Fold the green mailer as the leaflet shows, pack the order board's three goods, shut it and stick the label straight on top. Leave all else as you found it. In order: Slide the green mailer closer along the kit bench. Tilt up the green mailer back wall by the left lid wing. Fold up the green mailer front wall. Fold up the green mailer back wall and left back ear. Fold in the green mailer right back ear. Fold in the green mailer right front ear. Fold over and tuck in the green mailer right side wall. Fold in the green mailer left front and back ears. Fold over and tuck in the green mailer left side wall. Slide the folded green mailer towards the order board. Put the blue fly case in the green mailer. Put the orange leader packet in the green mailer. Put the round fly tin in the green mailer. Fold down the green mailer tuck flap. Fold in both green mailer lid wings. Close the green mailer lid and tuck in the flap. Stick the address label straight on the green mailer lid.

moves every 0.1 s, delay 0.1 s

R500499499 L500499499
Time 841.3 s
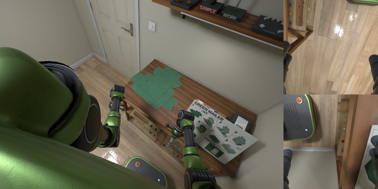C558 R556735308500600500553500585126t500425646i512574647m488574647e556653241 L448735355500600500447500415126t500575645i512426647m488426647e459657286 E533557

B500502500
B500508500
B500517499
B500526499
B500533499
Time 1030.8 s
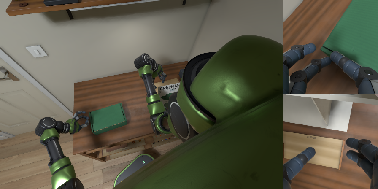C558 R529676384521597488411514457052t500465645i512534647m488534646e525653304 L407698327525565572574534443009t500508646i512467647m488495647e431652228 E459557

R567509543512536507500 L509493507477475478500t500499500i500505500
R567512540514537507500 L508493507476475478500i500505501
R564513535515538507500 L508493506475476478500i500505500
R562514531516538507500 L508493506474476478500i500505500m500501499
R559515526516537508500 L508493506474476478500i500506500
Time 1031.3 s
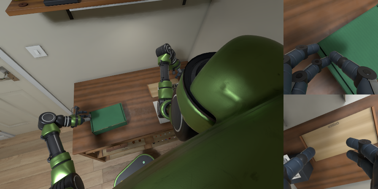C558 R555680402507600496400507506052t500465645i512534647m488534646e533647321 L410696330524578557595494469004t500506646i512474647m488495647e429650232 E459557

R557515523516537508500 L508493506473477479500i500506500
R555516520516537508500 L508493506474478480500i500506500
R553516518515538508500 L508493505475479481500i500506500
R552516516515538507500 L507493504478481482500i500506500
R551516515515537507500 L506494503480484484500i500506500
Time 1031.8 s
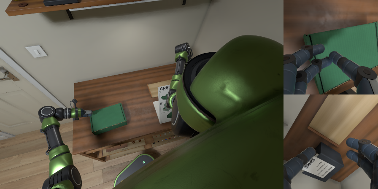C558 R577687413498599516417490555052t500465645i512534647m488534646e545640329 L413694332533587536592461508000t500506646i512482647m488495647e426647239 E459557

R549516513515537507500 L504495502483487487500i500506500
R546516512514536508500 L504496502485489489500i500506500
R541513510513532507500 L502497501490492493500i500506500
R536511508512528507500 Li500506500
R529509506510523505500 L500499499t500495498i500504498m500504498
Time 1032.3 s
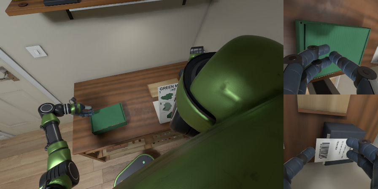C558 R597694420501594535456469584052t500465645i512534647m488534646e556634334 L415692334544587522579450535000t500506646i512491647m488495647e423644243 E459557

R523507505508519504500 Lt500488494i500508495m500510495
R514504502505513503500 Lt500483491i500511494m500513494
Lt500487493i500508496m500511495
Lt500495498i500503499m500505498
R501499498 Lt500501501i500499501m500501500
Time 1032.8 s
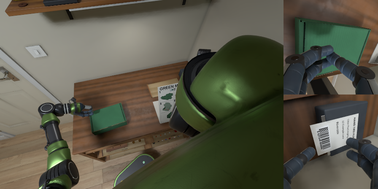C558 R605697422506590544479458588052t500465645i512534647m488534646e561630336 L415692334545587521578450537000t500501644i512496645m488497646e423644243 E459557

Lt500501500
Li500499500m500501499
Lt500500499m500501499
Lt500499499
R499498498 L500499498i500501500
hold
Lt500499500
hold
L500500498
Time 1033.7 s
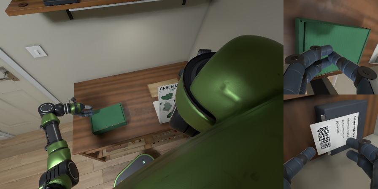C558 R605697422506590544480458588052t500465645i512534647m488534646e561631335 L415692333545587521578450537000t500504644i512494646m488496646e423644243 E459557

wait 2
R500510499
R500520499
R500526500
R499525501500501500500
R499519503
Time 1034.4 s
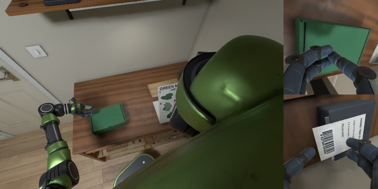C558 R605703422506590544480458588052t500465645i512534647m488534646e562629336 L415692333545587521578450537000t500504644i512494646m488496646e423644243 E459557

R498514505
R497508509
R496503511 Lm500502500
R497500508
Lm500502499
